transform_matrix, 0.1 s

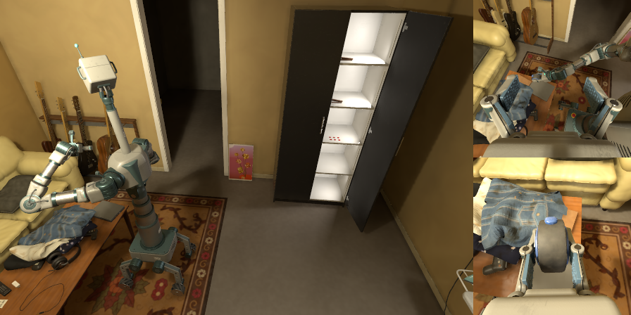R 496 -206 293, 85 12 -52, 14 -99 0, 31. L 303 -17 797, 24 -82 -52, -97 -25 -4, 96. Base. Camera -805 1232 1660, 9 -82 -57, -99 -10 0
right matrix: 0.512 0.145 0.847 0.496 0.075 -0.989 0.124 -0.206 0.856 0.000 -0.517 0.293; gripper: 0.031
left matrix: 0.098 -0.966 0.239 0.303 -0.517 -0.255 -0.817 -0.017 0.850 -0.043 -0.524 0.797; gripper: 0.096
base: 0.000 0.000 0.000

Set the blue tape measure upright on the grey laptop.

right matrix: 0.513 0.144 0.846 0.494 0.074 -0.990 0.124 -0.207 0.855 -0.001 -0.519 0.238; gripper: 0.000
left matrix: 0.098 -0.966 0.239 0.303 -0.516 -0.255 -0.818 -0.017 0.851 -0.043 -0.523 0.797
